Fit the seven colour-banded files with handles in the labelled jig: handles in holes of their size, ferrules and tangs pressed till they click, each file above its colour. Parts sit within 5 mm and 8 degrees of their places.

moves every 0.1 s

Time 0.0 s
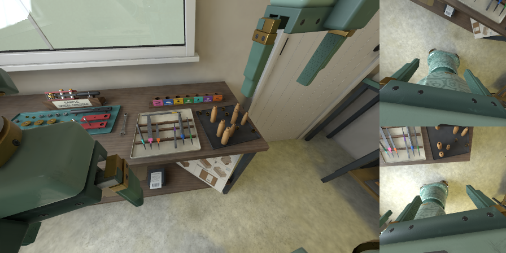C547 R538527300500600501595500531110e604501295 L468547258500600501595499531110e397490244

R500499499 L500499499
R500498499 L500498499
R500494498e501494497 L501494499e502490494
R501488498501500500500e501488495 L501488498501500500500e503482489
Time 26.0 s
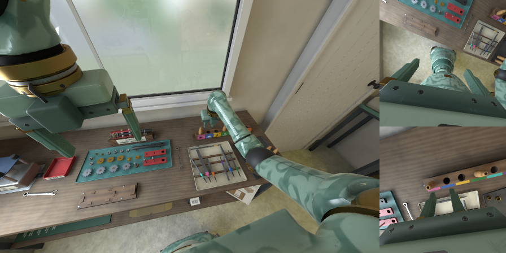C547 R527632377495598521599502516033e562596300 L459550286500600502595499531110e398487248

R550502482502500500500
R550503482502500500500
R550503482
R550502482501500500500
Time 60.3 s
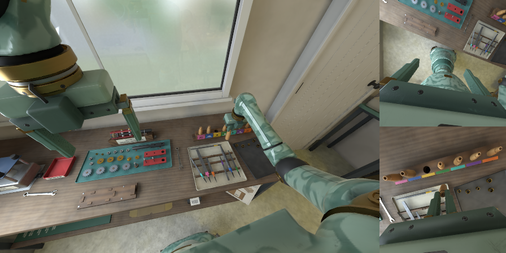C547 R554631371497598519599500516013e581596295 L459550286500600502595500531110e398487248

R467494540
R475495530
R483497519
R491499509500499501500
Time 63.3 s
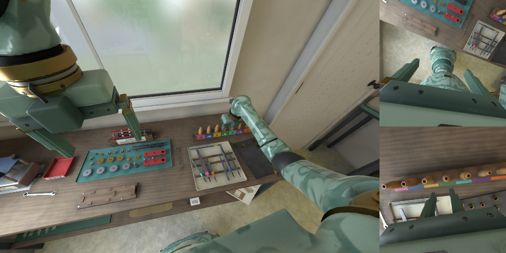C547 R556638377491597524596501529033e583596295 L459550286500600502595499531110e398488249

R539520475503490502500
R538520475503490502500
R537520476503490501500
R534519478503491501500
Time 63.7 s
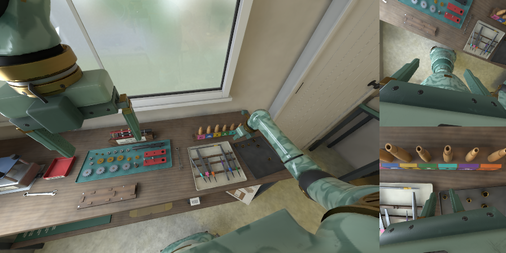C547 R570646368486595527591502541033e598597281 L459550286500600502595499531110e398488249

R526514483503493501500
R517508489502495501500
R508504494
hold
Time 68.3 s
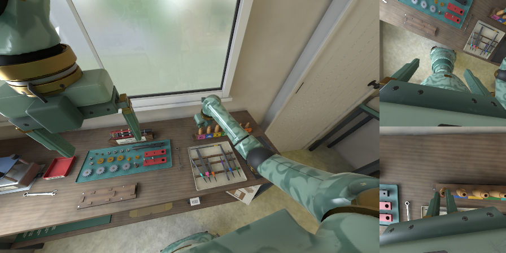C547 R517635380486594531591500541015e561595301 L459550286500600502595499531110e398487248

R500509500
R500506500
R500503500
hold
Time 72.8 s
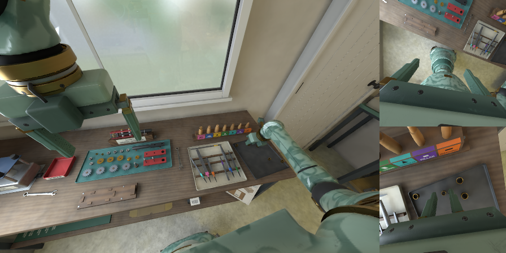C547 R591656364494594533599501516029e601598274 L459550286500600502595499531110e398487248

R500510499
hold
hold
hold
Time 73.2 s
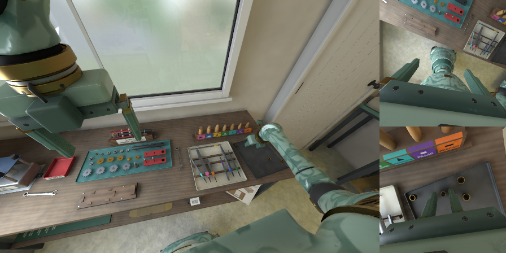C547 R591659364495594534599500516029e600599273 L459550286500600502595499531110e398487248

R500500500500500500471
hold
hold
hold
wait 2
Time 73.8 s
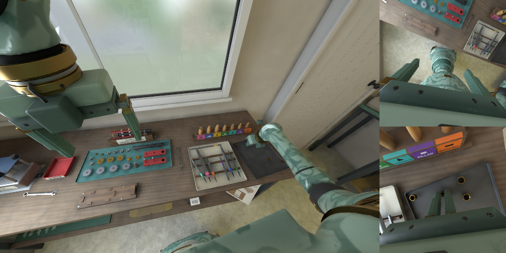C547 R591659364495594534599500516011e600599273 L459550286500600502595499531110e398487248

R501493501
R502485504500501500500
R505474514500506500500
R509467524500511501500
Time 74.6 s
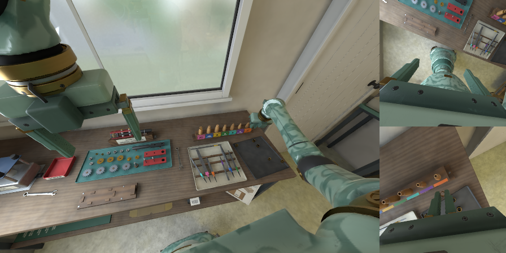C547 R595638385501594534600501493011e596591291 L459550286500600502595499531110e398487249

R497491538501504499500
R497496525
R498499511
hold
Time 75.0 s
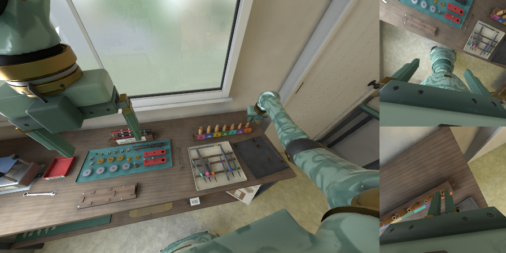C547 R595636394503594534600500490011e589584303 L459550286500600502595499531110e398487248

R500500500
hold
hold
R498503499
R497506499499500501500
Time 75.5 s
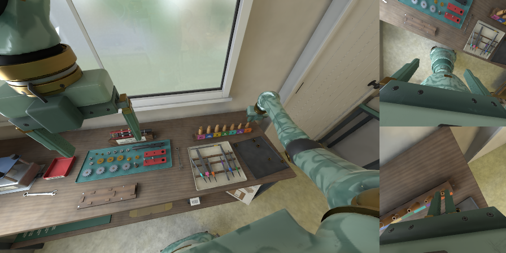C547 R594637394503594534600500491011e589585302 L459550286500600502595499531110e398487248

R498510499
R499511500
R500510500
R500506500
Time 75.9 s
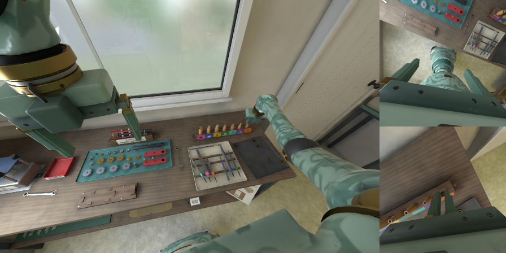C547 R594641394502594534600501491011e587585303 L459550286500600502595499531110e398487248

hold
hold
hold
R500507499
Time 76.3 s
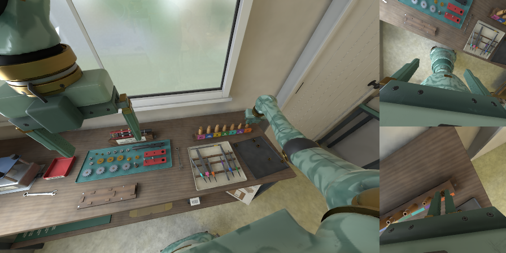C547 R594642394502594534600501491011e587585303 L459550286500600502595499531110e398487248

R500515499
R500519498
R500523498
R500524498
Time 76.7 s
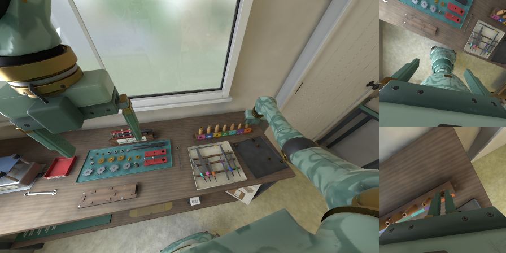C546 R594643396502593536600501490011e587585305 L459550287500600502595499531110e398488250

hold
hold
hold
R500512497
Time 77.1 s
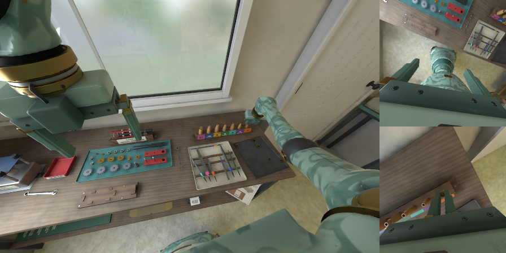C546 R594643396503593537600501490011e587585305 L459550287500600502595499531110e398488250

R500504497
R500501498
R499499498498500500514
R499498498
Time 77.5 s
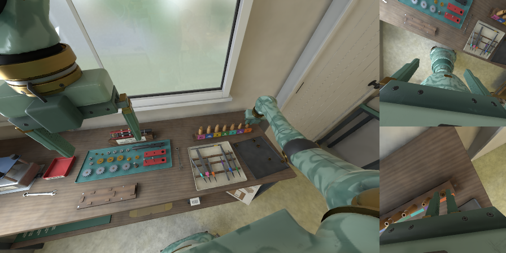C547 R594643394503594534600501491025e587585303 L459550286500600502595499531110e398487248

R500497499499500500516
R500494499
R501491497500499500500
R502492491500495500500
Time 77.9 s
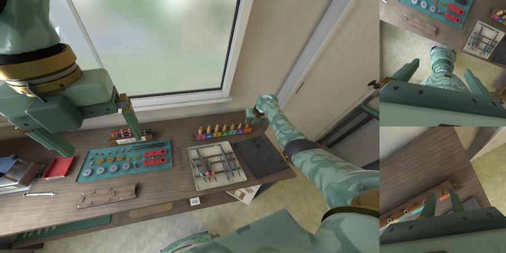C547 R594640393502594534600501492033e588585302 L459550286500600502595499531110e398487248

R505497484500491500500
R507504475500486500500
R509507470500483501500
R510510467499482501500
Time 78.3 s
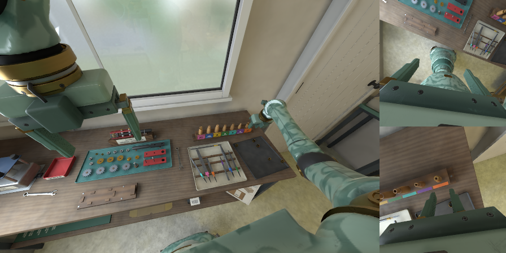C547 R597642383495594534599501513033e596589293 L459550286500600502595499531110e398487248

R510511467499482501500
R508514472500484500500
R506516477500487500500
R504518486
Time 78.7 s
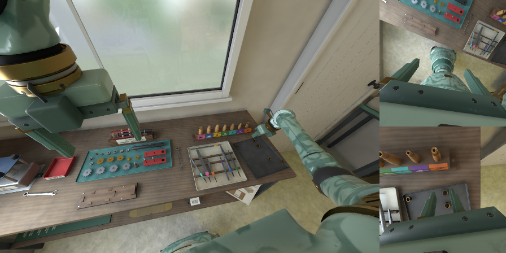C547 R601648372488594532594500533033e603592283 L459550286500600502595499531110e398487248

R502516495
R500510499
R499503500500500500500
hold
hold
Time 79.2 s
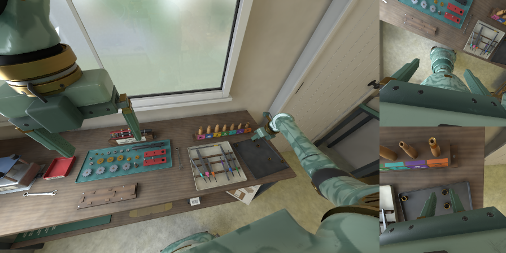C547 R601652371488594532594501533033e603593282 L459550286500600502595499531110e398487248

R501506500
R502513500
R502517500
R501515500501500500500
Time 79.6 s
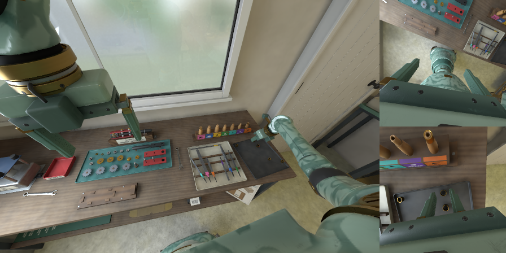C547 R601655372488594532594501533033e601593283 L459550286500600502595499531110e398487248

R500509500
R500503499
hold
hold
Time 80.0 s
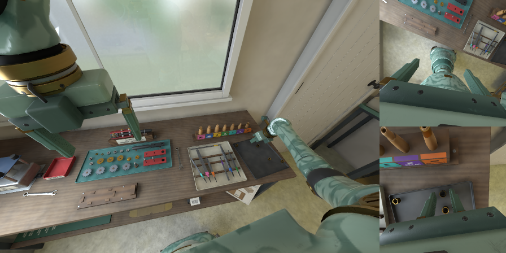C547 R601659372488594532594501533033e601594283 L459550286500600502595499531110e398487248

hold
R501500500500500500468
hold
R500499500
hold
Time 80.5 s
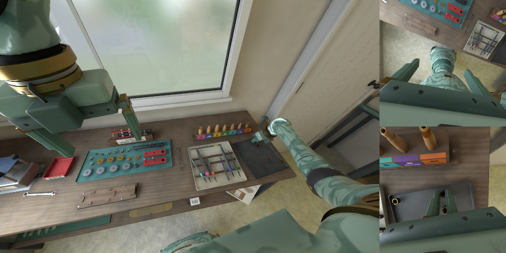C547 R601659372488594532594501533015e600594283 L459550286500600502595499531110e398487248

hold
hold
R499494499
R495488500
R481482502
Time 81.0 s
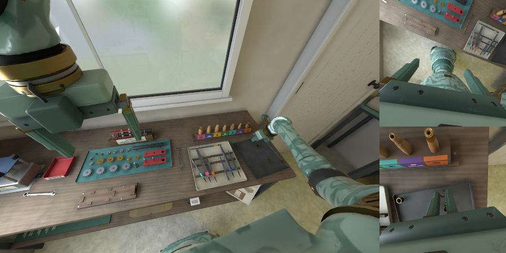C547 R601656372488594532594500533015e601594282 L459550286500600502595499531110e398487248

R466480505e491505502
R455479506500501500500
R450479507
R448479507500501500500
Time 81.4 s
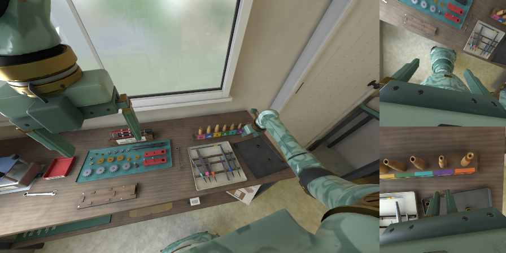C547 R581647374489594533595500532015e597596284 L459550286500600502595499531110e398487249

R447478508500501500500
R448479508
R448479508500501500500
R448479507
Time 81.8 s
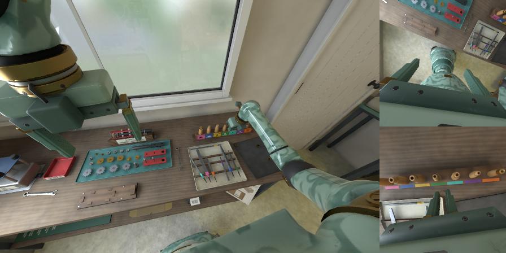C547 R558638378490594533595500531015e587597290 L459550286500600502595500531110e398487249

R447479507
R448479508500501501500
R449480508
R456487506
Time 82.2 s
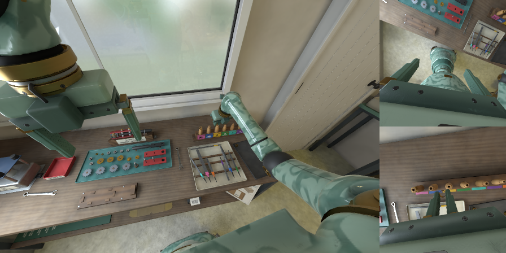C547 R537629381489594533595501530015e573596298 L459550286500600502595499531110e398487249

R467495504
R482505502500500500500
R494512500
R500510500
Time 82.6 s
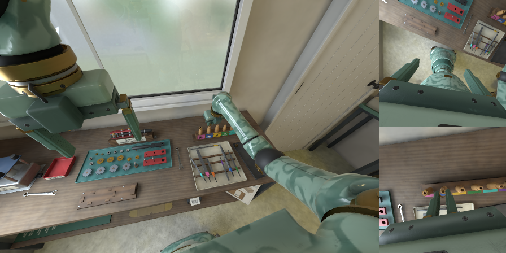C547 R530632382489594532596501530015e567595300 L459550286500600502595499531110e398487248

hold
hold
hold
R499502500500501500500
R499504500
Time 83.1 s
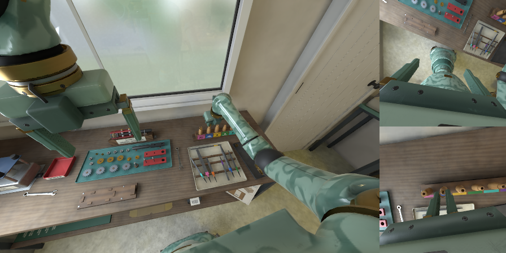C547 R530633382489594532596501529015e567595300 L459550286500600502595499531110e398487249

R499508500
R500510500
R500509500
R500506499
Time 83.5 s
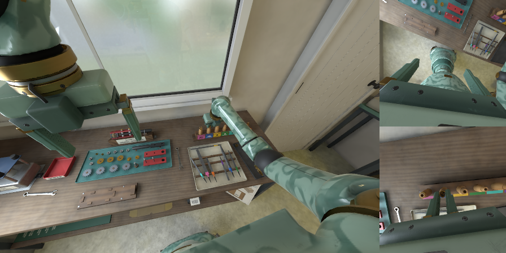C547 R530637382490594532596501529015e567596300 L459550286500600502595499531110e398487248

R500503499
hold
R500500500
hold
R500501499
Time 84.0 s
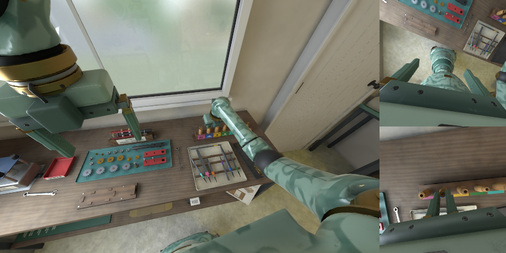C547 R530638382490594532596501529015e567596299 L459550286500600502595499531110e398487248

R500507499
R500514500
R500519499
R500523498
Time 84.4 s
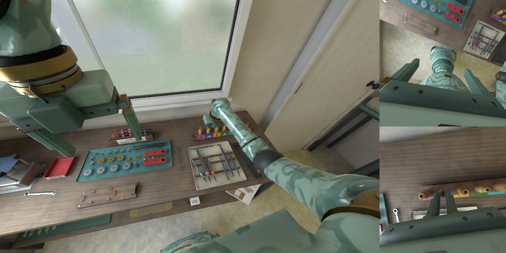C546 R529639384489593535596500529015e567596301 L459550287500600502595499531110e398488250

R501524498
hold
hold
hold
R500512498
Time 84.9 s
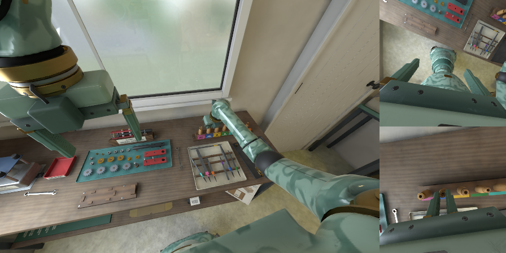C546 R530639384489593536596500529015e567597300 L459550287500600502595499531110e398488250

R500504498
R500501498
R500499498498500500514
R500498499
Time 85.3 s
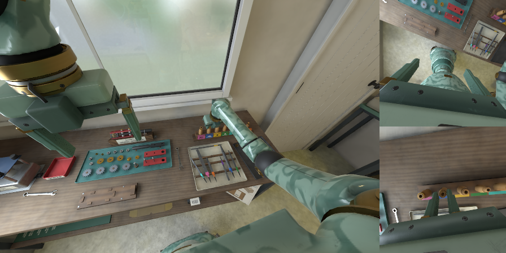C547 R530639382489594533596501529029e567597299 L459550286500600502595499531110e398487248

R500496500499500500504
R500491500
R502485499
R510484496
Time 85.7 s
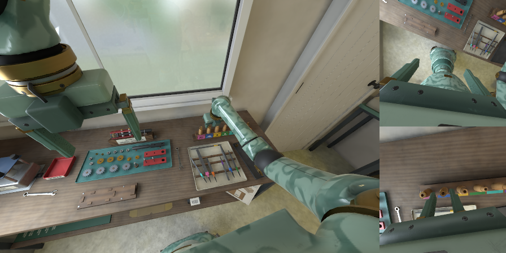C547 R530635382489594532596501529033e567596299 L459550286500600502595499531110e398487248

R521489493500501499500
R535500490500502500500
R546508488500502500500
R551513485500502500500
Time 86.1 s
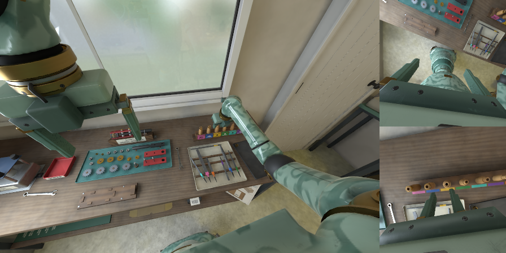C547 R543635378490594533596501527033e576598295 L459550286500600502595499531110e398487248

R552514485500503500500
R552515485500503500500
R551514485500503500500
R551514485e527500477
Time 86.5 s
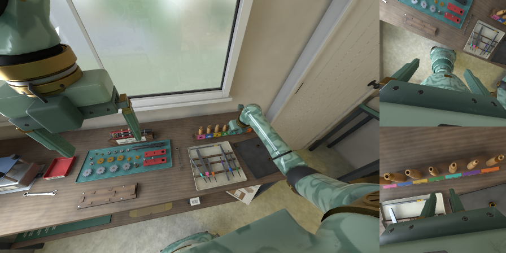C547 R565641372492594533597501523033e591599285 L459550286500600502595499531110e398487248

R552514485500502500500
R551514486500503500500
R551514486500503499500
R549514486500503500500
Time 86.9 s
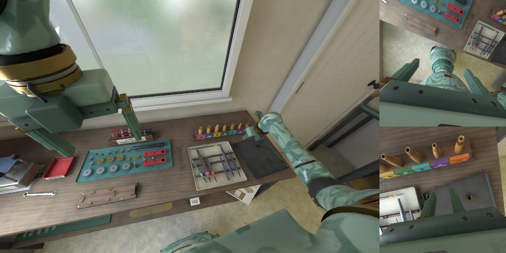C547 R587647366493594534598500519033e601597276 L459550286500600502595499531110e398487248

R546512486500503500500
R536509489
R523506493
R511503497
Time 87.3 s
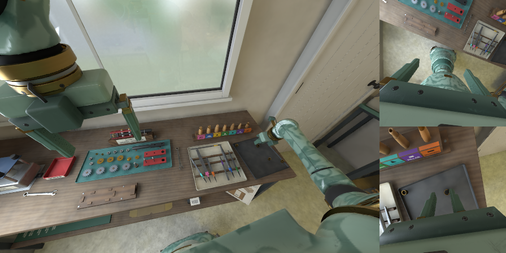C547 R603651362494594534599501517033e607595271 L459550286500600502595499531110e397487249

hold
hold
hold
R500507500
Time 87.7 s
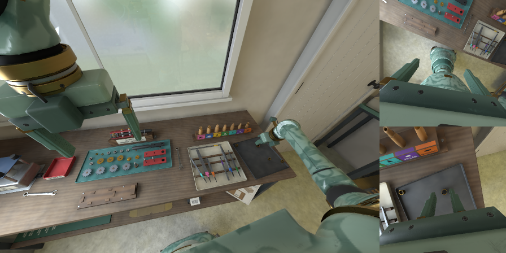C547 R604651362494594534599500517033e607595270 L459550286500600502595499531110e398487248

R500514500
R501518500500501500500
R501516500500501499500
R500510499
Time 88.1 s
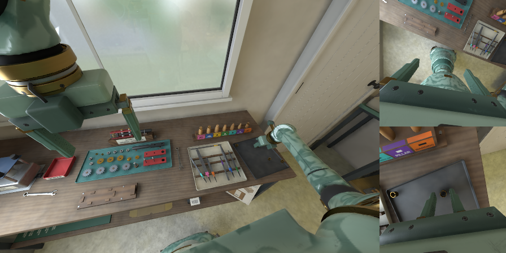C547 R604658362494594534599500516033e605596271 L459550286500600502595499531110e398487248

hold
hold
hold
R500500500500500500467
hold
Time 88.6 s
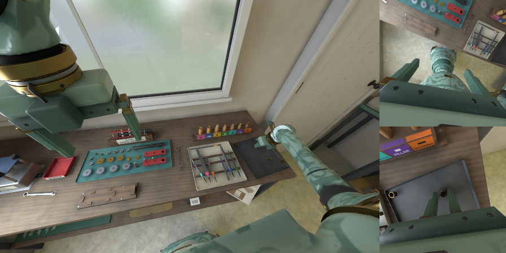C547 R604659362495594534599500516015e605597271 L459550286500600502595499531110e398487248

hold
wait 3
R500494500
R497489500
R487484504
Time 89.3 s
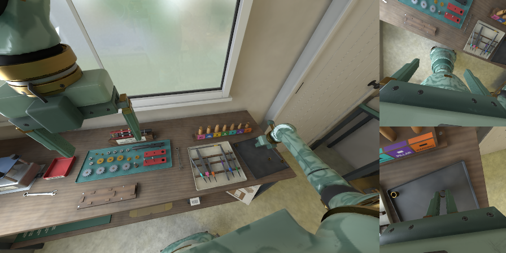C547 R604657362495594534599500516015e605596271 L459550286500600502595499531110e398487248

R475482509e491503509
R464481514
R458481516
R456481517
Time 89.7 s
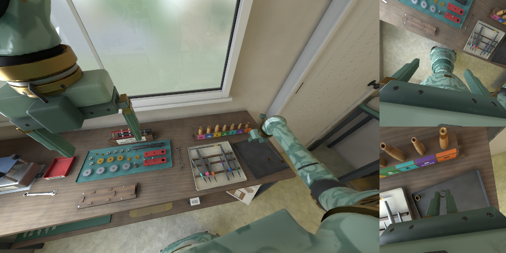C547 R590649367495594534599500516015e600598276 L459550286500600502595499531110e398487249

R455481517
R455481517500499501500
R455480517
R455480517
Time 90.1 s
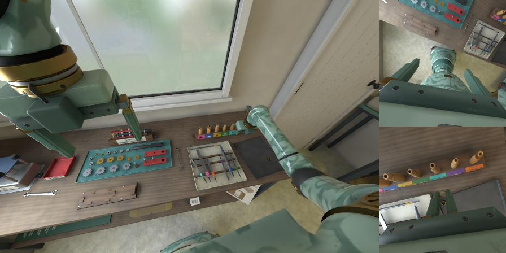C547 R571641374494594534599500516015e591598286 L459550286500600502595500531110e398487249

R455481516
R455481516
R456482517
R462485515
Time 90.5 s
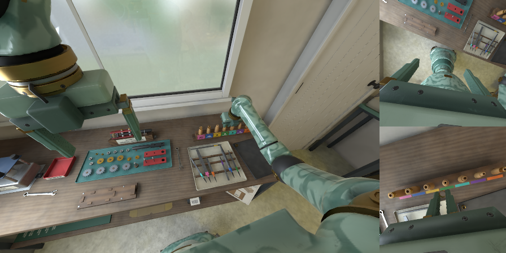C547 R551633382494594533599501517015e578596296 L459550286500600502595500531110e398487249

R471491511
R483498506
R493505502
hold
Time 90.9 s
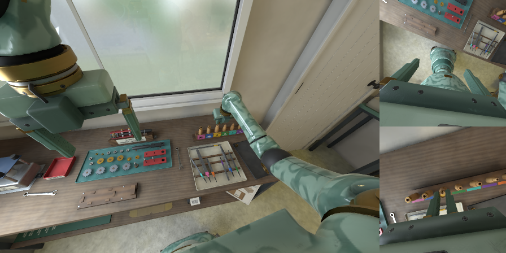C547 R543632385494594533599501517015e572595300 L459550286500600502595499531110e398487249

hold
hold
R499503499
R499506500499500500500
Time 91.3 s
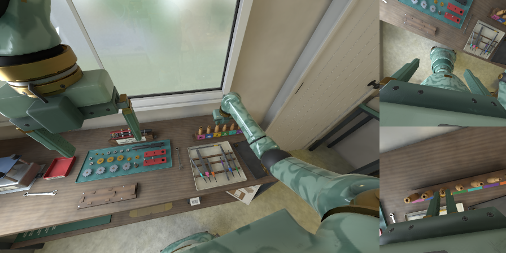C547 R543634385494594533599501517015e572595299 L459550286500600502595499531110e398487249

R499509500
R499510500
R500510499
R500506500
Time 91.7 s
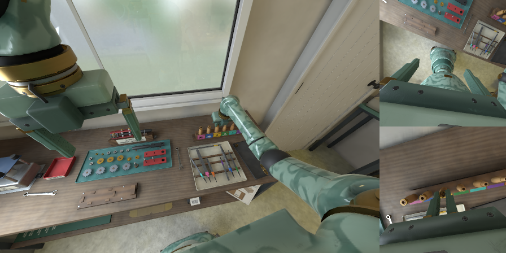C547 R543637385494594533599501517015e571595299 L459550286500600502595499531110e398487249

R500503500
hold
hold
hold
R501508499
